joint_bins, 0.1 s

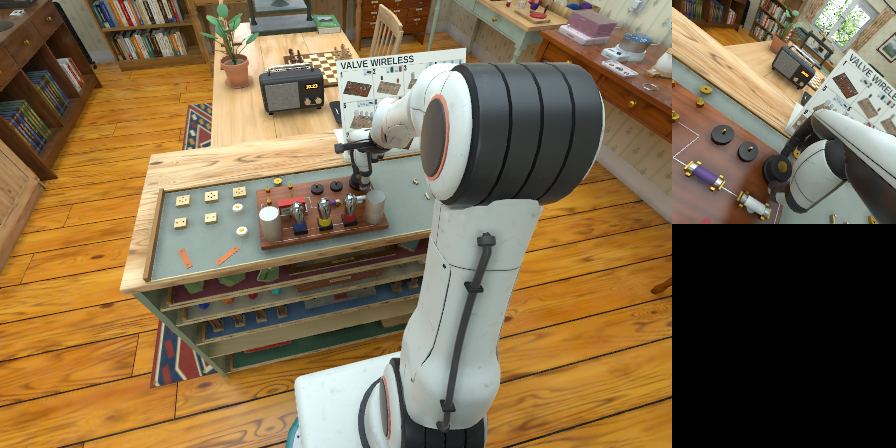R joints 12 14 112 19 21 -38, 662 -81 60, 0 0 -100, 100 0 0, 29, tips 21 31 177, 21 100 178, 9 64 90, -14 61 79, -31 59 72. Torso joints 461. Base. Camera 16 139 673, 62 -14 -77, -23 -97 0

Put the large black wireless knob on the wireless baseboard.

128 128 128 128 128 128 63 128 128 128 128 128 128 128 127 130 128 127 130 128 129 129 128 128 128 128
